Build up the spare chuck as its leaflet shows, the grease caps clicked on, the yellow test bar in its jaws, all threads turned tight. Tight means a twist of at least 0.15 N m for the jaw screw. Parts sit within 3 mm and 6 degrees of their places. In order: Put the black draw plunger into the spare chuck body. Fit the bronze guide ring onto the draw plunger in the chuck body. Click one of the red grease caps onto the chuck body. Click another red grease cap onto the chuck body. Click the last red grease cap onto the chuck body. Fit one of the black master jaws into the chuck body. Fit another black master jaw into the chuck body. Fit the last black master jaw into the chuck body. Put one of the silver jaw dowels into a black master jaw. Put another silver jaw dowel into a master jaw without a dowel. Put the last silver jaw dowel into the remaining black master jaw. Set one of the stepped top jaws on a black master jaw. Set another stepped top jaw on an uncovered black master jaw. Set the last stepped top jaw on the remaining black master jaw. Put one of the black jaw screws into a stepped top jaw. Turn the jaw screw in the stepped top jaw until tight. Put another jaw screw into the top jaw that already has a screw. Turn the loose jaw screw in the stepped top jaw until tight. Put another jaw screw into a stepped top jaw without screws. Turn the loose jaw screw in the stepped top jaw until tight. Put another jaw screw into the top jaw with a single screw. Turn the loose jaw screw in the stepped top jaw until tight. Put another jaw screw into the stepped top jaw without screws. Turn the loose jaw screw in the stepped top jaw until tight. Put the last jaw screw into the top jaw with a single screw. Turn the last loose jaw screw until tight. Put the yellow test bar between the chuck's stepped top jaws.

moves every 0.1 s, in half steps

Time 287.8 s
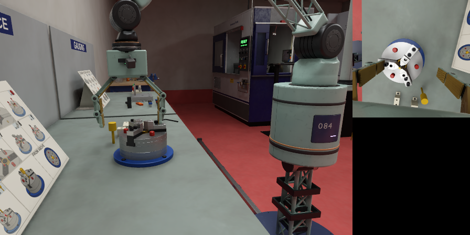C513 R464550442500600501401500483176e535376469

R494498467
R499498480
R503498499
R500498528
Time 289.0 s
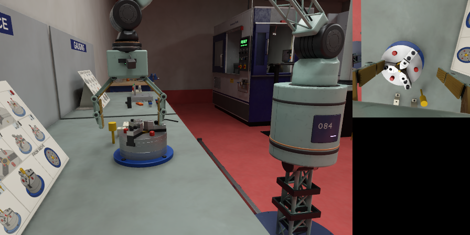C513 R464550439500600501401500483176e535376467

hold
hold
R489496496
hold
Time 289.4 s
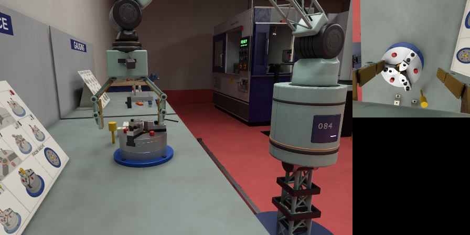C513 R464550439500600500401500485176e536376467

R494496500
R501496503
R503498519
R498498542
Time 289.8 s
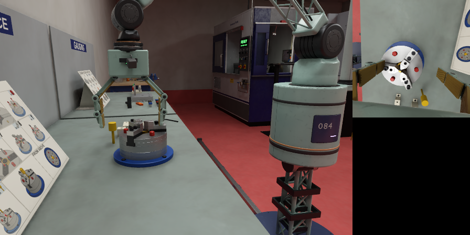C513 R465550441499600500401499485175e536375468

R490500546
R484500524
R487500495
R493500474
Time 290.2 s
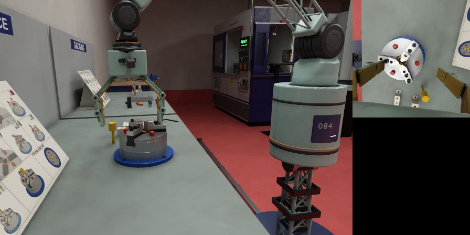C513 R463550445501600500401501484176e534375471

R496498462
R496498455
R498498467
R503498486
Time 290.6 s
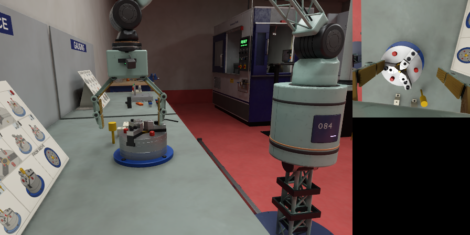C513 R464550439500600501401500484176e536376467

R502498512
R497500540
R491500544
R486500525
